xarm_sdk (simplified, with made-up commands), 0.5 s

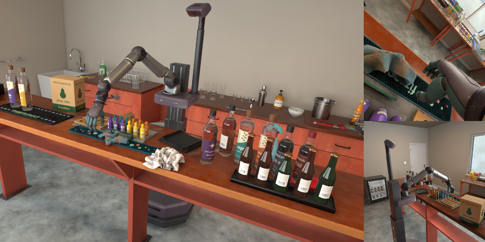R 704 -166 69, -13 -1 -99, 99 6 -13, 57, tips 15 14 124, 21 87 125, 4 84 125, -12 81 122, -28 83 109. Base. Camera 1827 760 674, -88 -32 -35, -37 92 9
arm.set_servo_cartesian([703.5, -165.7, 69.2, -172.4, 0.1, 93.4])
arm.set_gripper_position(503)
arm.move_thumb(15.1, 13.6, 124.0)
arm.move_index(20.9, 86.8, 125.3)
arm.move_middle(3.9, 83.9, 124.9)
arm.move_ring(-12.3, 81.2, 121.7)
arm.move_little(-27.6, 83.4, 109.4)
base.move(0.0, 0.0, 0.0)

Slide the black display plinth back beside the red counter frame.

arm.set_servo_cartesian([656.3, -25.7, 140.2, -174.5, 0.0, 110.7])
arm.set_gripper_position(335)
arm.move_thumb(15.3, 28.2, 122.2)
arm.move_index(20.9, 72.8, 124.3)
arm.move_middle(3.9, 76.4, 124.0)
arm.move_ring(-12.2, 76.8, 121.6)
arm.move_little(-27.0, 79.4, 109.4)
base.move(0.1, 0.1, 0.0)
